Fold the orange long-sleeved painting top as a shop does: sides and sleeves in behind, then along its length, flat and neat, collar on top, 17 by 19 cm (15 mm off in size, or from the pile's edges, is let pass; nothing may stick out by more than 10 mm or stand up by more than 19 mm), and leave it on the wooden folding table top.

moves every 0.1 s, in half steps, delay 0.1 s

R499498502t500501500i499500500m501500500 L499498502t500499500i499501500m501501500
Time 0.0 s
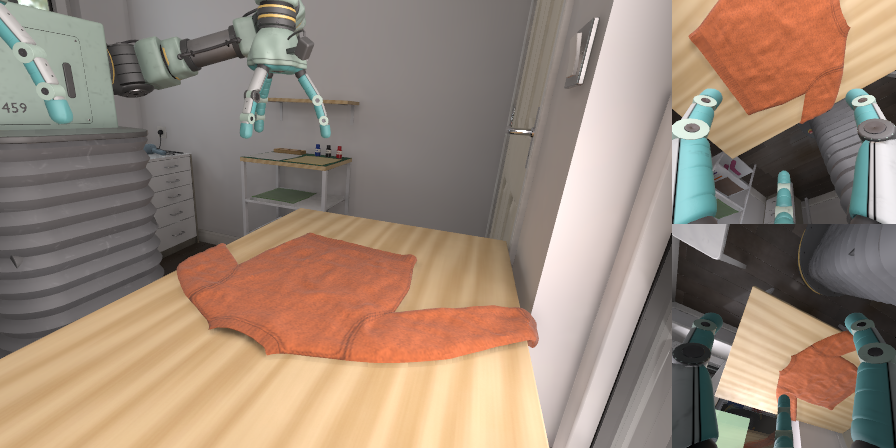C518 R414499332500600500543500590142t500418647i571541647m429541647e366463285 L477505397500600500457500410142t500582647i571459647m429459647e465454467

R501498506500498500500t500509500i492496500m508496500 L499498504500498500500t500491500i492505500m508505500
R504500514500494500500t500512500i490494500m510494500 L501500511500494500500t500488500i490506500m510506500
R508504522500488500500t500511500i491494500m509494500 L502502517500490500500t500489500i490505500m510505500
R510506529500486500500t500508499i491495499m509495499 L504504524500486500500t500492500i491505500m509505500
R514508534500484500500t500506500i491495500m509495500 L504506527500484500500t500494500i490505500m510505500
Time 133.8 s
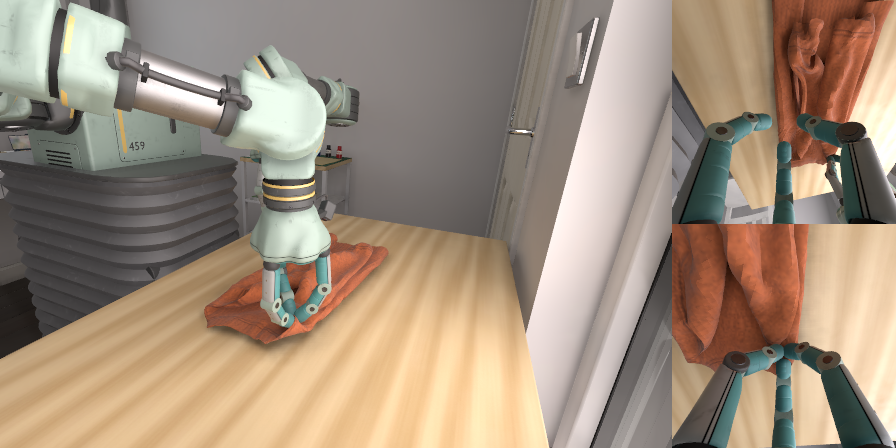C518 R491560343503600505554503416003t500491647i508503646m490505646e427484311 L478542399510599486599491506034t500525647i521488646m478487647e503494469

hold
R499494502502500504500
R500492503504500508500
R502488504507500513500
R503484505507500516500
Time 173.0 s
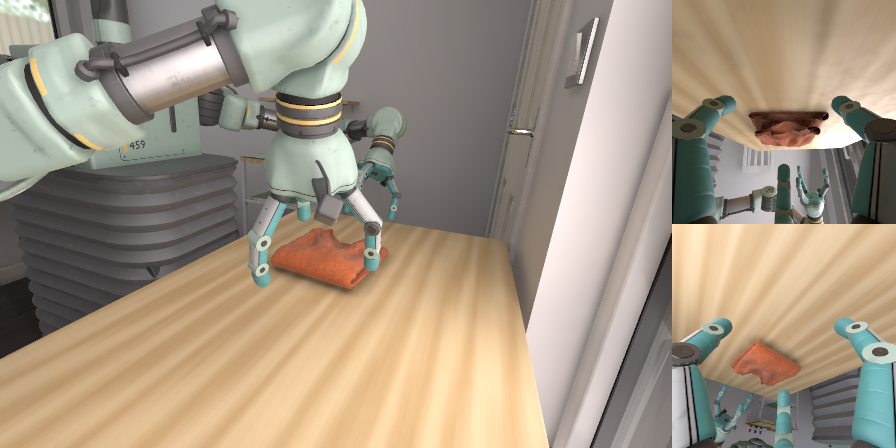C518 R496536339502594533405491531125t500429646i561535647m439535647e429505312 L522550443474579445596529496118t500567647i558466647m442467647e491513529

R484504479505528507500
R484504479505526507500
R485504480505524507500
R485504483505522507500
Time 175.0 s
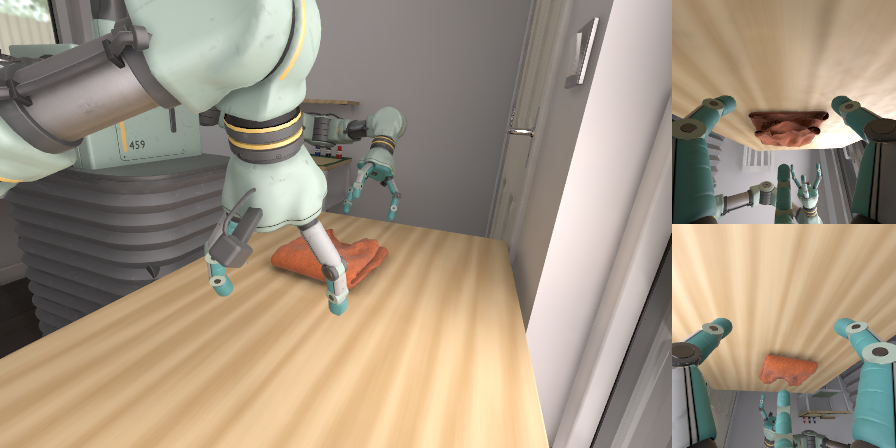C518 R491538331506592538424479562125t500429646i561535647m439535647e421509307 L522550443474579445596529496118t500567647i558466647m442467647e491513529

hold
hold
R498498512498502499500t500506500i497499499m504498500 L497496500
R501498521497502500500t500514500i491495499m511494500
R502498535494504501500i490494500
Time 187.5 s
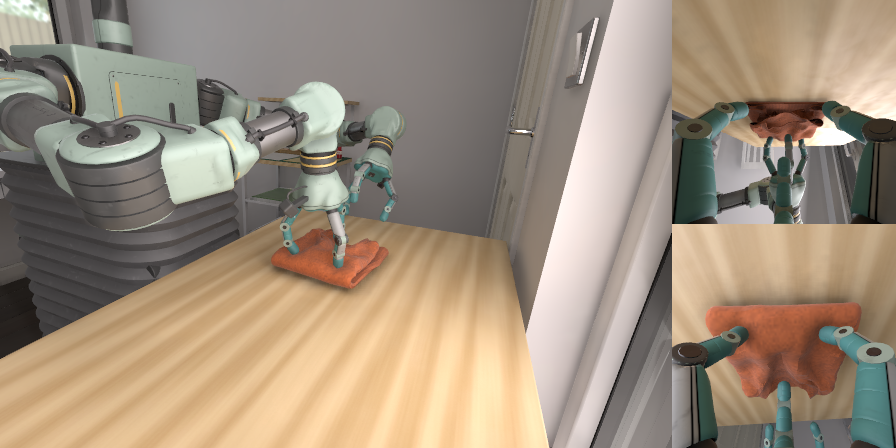C518 R499556392509598518449489585089t500447646i546526646m455527646e445517332 L518549434472577443595531496093t500556646i547473647m453473647e493515523

R495494496523502488500 L480492458
R494494495523500488500 L481492459499500504500
R494494495520500488500 L481492459
R495494493520500488500 L483492461497498503500
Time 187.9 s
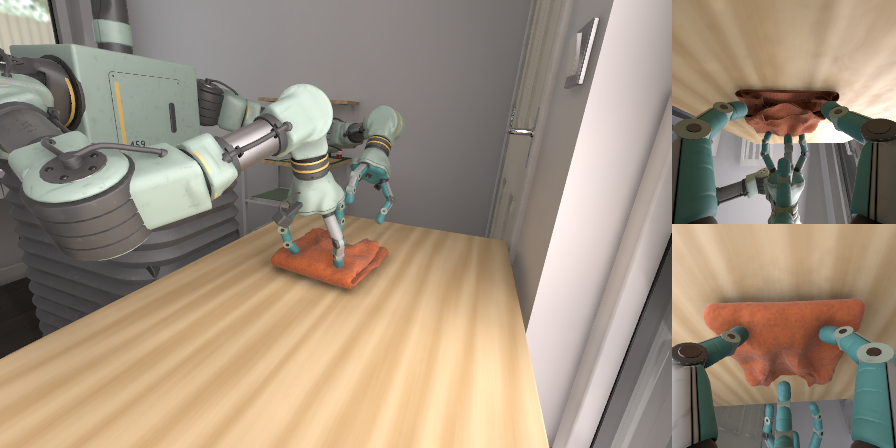C518 R498555391516594531448481584089t500447646i546526646m454527646e439523327 L515548427471576442594533496093t500555647i547473647m453473647e495516519

R495494493520500488500 L483494461
R495496493519500489500 L483494463497498503500
R495494496518500491500 L485494467
R495496496515500491500 L487494472
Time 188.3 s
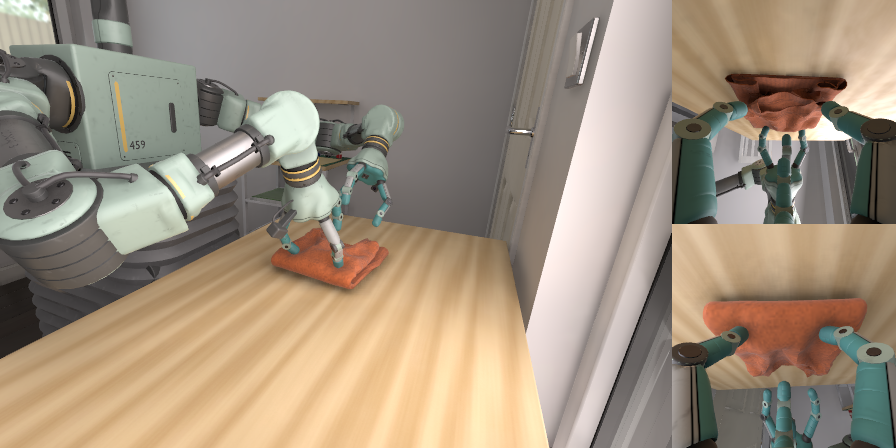C518 R498555391522588542447475581089t500447646i546526646m454527646e434529325 L513547421470575441594534496093t500555647i547473647m453473647e496518515

R495496496513500493500 L488494477499500502500
R495496496511500493500 L489496481
L492496488
R497498500
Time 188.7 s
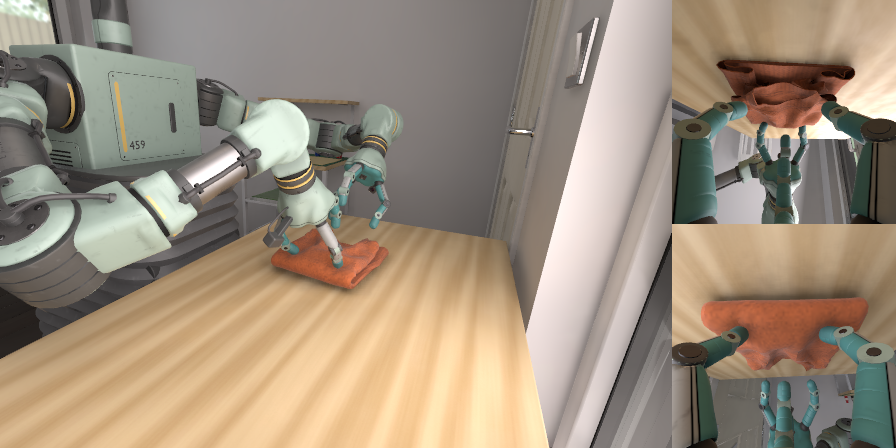C518 R498554390526584548446471579089t500447646i546526646m454527646e430533323 L511547417469574441593535496093t500555647i547473647m453473647e497518512

hold
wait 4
R499498502
hold
hold
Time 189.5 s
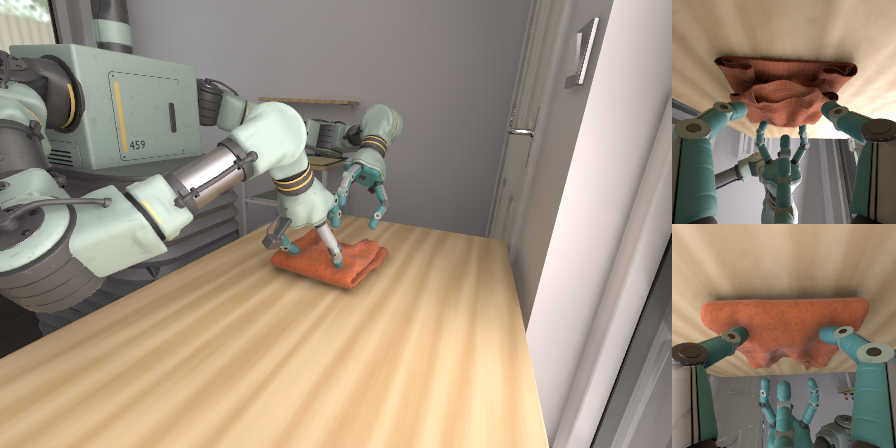C518 R498554390527583548446471579089t500447646i546526646m454527646e430533324 L511547416469574441593535496093t500555647i547473647m453473647e497518512

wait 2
Rm513492500
Rm511493501
Rm511493501
Rm510494501
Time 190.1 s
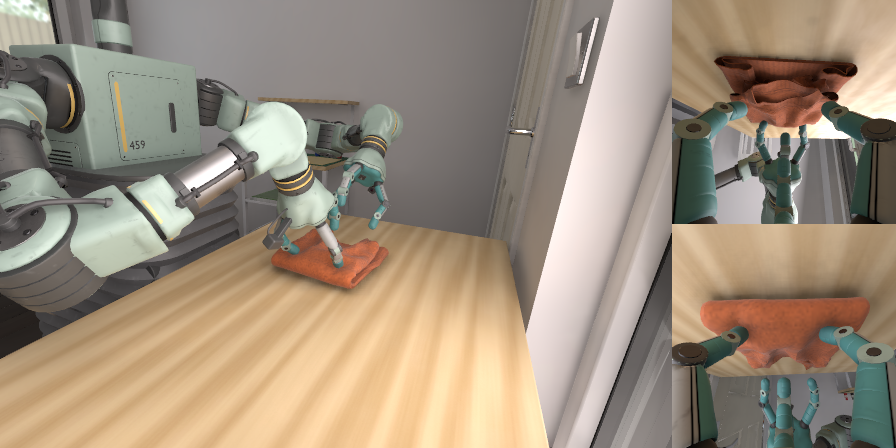C518 R498554391527583548446471579081t500447646i546526646m465520647e430533324 L511547416469574441593535496093t500555647i547473647m453473647e497518512

Rm511494500
Rm512494499
Rm509495499
hold
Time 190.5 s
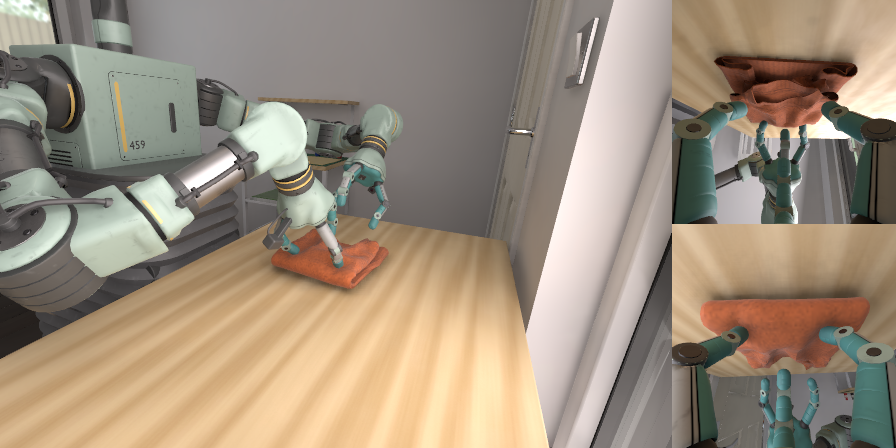C518 R498554391527583548446471579073t500447646i546526646m476514647e430533324 L511547416469574441593535496093t500555647i547473647m453473647e497518512

Rm503498500
hold
hold
Lm505503500
Lm514508501
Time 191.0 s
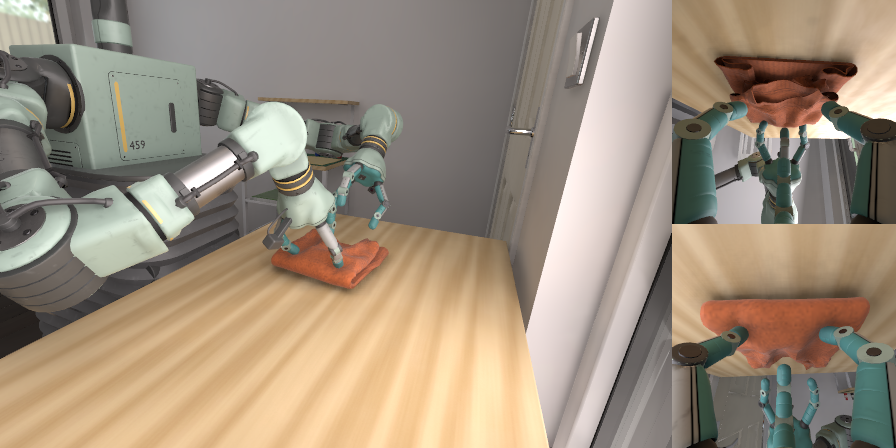C518 R498554391527583548446471579070t500447646i546526646m480512647e430533324 L511547416469574441593535496093t500555647i547473647m454473647e497518512

Lm508505503
Lm508504503
Lm509505502
Lm511506501
